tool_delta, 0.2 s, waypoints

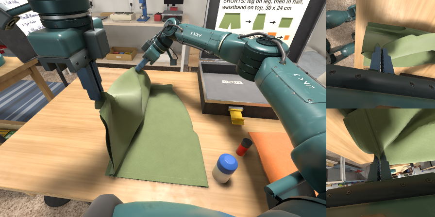R -105 278 575, -69 72 8, -13 -1 -99, 4. L -135 167 234, 0 100 0, 12 0 99, 4. Base. Head -20 42. Camera 1185, 0 67 74, 100 0 0

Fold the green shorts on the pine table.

R480501508501501499497 L530500488500500500498 B500500500 E501500
